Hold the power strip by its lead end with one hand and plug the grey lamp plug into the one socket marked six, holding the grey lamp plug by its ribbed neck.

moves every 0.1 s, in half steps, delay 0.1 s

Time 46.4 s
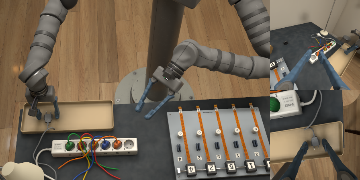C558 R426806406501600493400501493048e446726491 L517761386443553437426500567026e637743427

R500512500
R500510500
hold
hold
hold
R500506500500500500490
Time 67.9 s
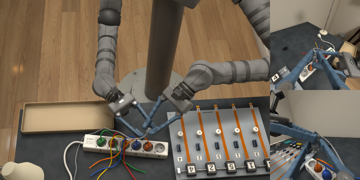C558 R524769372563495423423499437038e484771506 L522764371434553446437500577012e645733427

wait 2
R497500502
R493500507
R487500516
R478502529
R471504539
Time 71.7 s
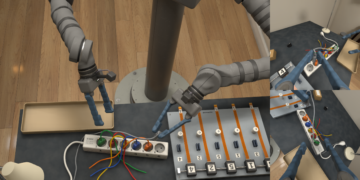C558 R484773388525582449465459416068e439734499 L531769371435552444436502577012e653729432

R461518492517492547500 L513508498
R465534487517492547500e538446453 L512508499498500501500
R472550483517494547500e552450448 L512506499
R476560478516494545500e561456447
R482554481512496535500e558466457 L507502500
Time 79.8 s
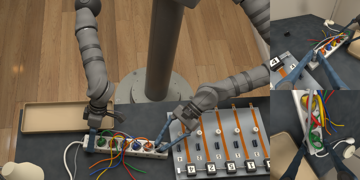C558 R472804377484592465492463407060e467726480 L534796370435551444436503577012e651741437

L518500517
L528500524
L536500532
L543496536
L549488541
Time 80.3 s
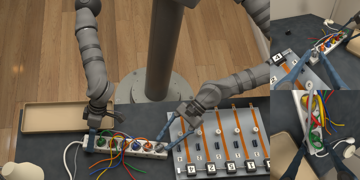C558 R471804377484592465492463407060e467726480 L538796373435551444436503577029e655738439

L557480546e551448529
L559474549
L557472549
L547476541
L532482529
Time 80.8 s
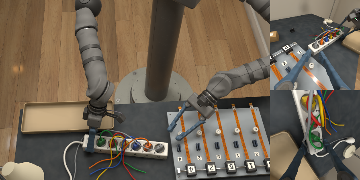C558 R471804377484592465492463407060e467726480 L548793381435551444436503577029e665728445

L518490517
L507494507
hold
hold
hold
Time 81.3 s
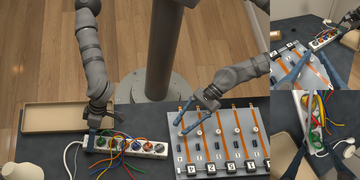C558 R471804377484592465492463407060e467726480 L553790386435551444436503577029e668721445

R497500499
R490500499
R479500497
R466500496
R456500496
R452500496
R450500497
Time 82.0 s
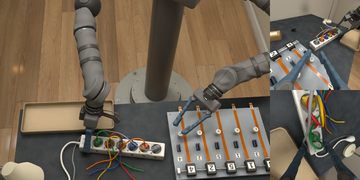C558 R467804377484592465491464407059e467726480 L553790386435551444437503577029e668721445

R450500497
R450500497
R449500496
R452500496
R456500496
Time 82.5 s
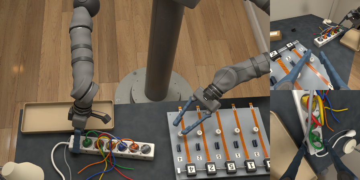C558 R458804376484592465491464407059e466726480 L553790386435551444436503577029e668721445

R464500497498500501500
R474500498
hold
R492500498
hold
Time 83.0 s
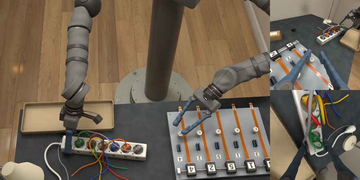C558 R451804376484592465492463407059e467725480 L553790386435551444436503577029e668721445

hold
hold
R500500500500500500510
hold
hold
hold
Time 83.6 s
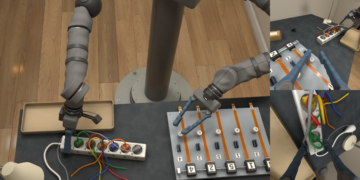C558 R450804375484592465492463407062e468725480 L553790386435551444436503577029e668721445

hold
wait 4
R499496503
R499488506
R496476512
R495464518
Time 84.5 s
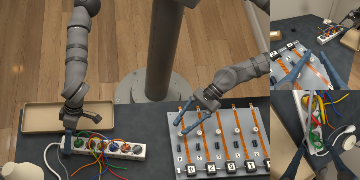C558 R450804376484592465492463407070e466725480 L553790386435551444437503577029e668721445

R496450527
R500436532
R504420538e418466536
R508410540
R512406540
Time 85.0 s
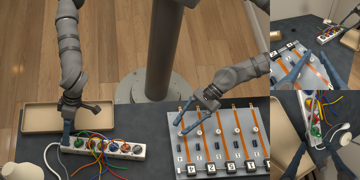C558 R450795380483592464492463408070e451721486 L553790386435551444437503577029e668721445

R511410538
R511426531
R507446522
R506470513
hold
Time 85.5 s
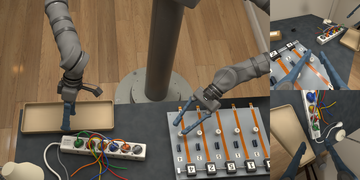C558 R452777388484592464492463408070e440712491 L553790386435551444437503577029e668721445

hold
hold
hold
hold
hold
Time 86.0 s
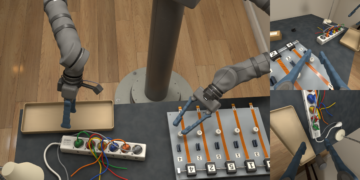C558 R452775388484592465492463407070e439711491 L553790386435551444437503577029e668721445

hold
hold
hold
hold
hold
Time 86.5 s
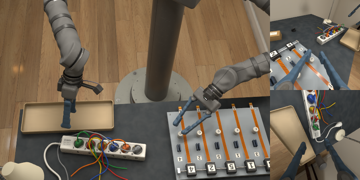C558 R452775388484592465492463407070e439711491 L553790386435551444436503577029e668721445

done
